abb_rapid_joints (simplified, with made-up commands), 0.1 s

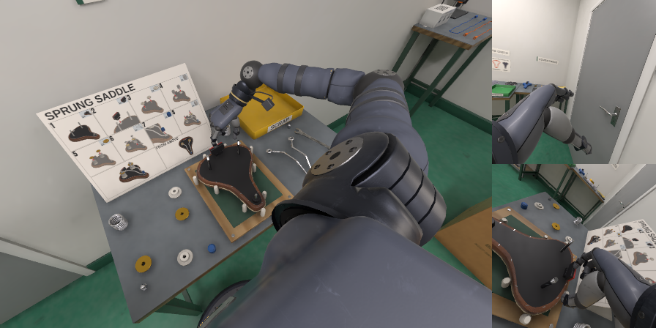R joints 32 75 -42 93 115 -64 -73, 456 -377 905, 4 4 -100, 28 96 5, 39, tips 15 10 125, 15 84 125, 6 44 74, -10 40 66, -22 39 60. L joints 29 19 1 142 -23 -99 68, 499 362 1205, 87 7 -49, -17 -89 -42, 96, tips 15 12 123, 21 -106 124, 4 -106 125, -13 -107 122, -28 -104 102. Torso joints 714. Base. Head -50 53. Camera 93 -53 1417, 39 -46 -80, -77 -64 0
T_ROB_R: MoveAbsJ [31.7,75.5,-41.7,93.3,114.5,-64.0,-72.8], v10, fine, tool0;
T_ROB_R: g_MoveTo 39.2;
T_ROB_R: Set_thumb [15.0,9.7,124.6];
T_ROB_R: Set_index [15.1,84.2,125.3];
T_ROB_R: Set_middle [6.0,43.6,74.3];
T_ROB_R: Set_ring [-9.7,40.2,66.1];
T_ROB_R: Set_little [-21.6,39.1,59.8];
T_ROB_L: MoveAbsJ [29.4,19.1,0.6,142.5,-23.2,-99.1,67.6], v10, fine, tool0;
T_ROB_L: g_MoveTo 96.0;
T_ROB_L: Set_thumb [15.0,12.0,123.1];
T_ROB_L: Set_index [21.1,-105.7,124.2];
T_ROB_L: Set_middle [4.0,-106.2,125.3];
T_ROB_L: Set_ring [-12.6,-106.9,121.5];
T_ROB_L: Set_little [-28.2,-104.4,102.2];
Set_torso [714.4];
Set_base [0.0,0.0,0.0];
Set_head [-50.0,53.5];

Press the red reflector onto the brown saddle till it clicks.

T_ROB_R: MoveAbsJ [31.8,73.2,-43.5,91.2,110.5,-64.3,-72.2], v150, fine, tool0;
T_ROB_R: g_MoveTo 23.8;
T_ROB_R: Set_thumb [15.1,9.8,124.6];
T_ROB_R: Set_index [15.8,76.5,125.8];
T_ROB_R: Set_middle [6.0,43.6,74.4];
T_ROB_R: Set_ring [-9.8,40.3,66.3];
T_ROB_R: Set_little [-21.4,39.0,59.7];
T_ROB_L: MoveAbsJ [29.3,19.1,0.6,142.5,-23.2,-99.0,67.6], v20, fine, tool0;
Set_torso [713.1];
Set_base [-0.1,0.0,0.0];
Set_head [-49.9,53.5];
